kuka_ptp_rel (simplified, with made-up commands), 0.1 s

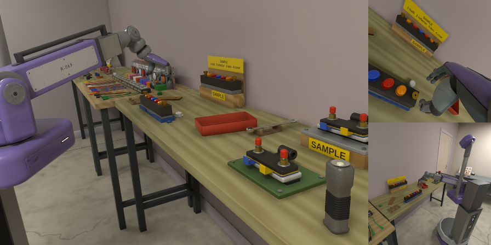R joints -68 101 88 -25 -73 43, 357 580 171, 0 0 -100, 90 44 0, 50, tips 15 15 122, 24 81 123, 7 80 123, -8 31 78, -18 32 70. Torso joints 668. Base. Camera 671 -712 387, -17 94 -29, 99 15 -8

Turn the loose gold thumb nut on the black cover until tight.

GRIP(59.1)
SET_index({index_x 0.0, index_y 1.1, index_z 0.0})
